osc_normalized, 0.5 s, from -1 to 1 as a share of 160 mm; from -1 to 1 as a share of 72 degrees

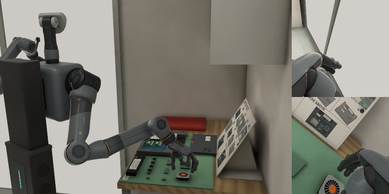R 283 -561 56, 0 1 -100, 47 -88 -1, 66, tips 17 6 124, 27 88 125, 6 88 125, -13 41 67. L 310 477 412, 75 -20 -63, 12 -90 43, 96, tips 17 13 122, 29 -106 123, 6 -107 125, -18 -107 121. Base. Camera -747 -1243 666, 74 63 -23, 65 -76 -3

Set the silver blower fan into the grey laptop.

[0.004, -0.011, -0.082, -0.002, 0.000, -0.004, -0.37, 0.000, 0.000, 0.000, 0.000, 0.000, 0.000, 0.000, 0.000, 0.000, 0.000, 0.000, 0.000, 0.000, 0.000, 0.000, 0.000, 0.000, 0.000, -1.00, 0.000, 0.000, 0.000, 0.000, 0.000, 0.000, 0.000, 0.000, 0.000, 0.000, 0.000, 0.000, 0.000, 0.000, 0.000]
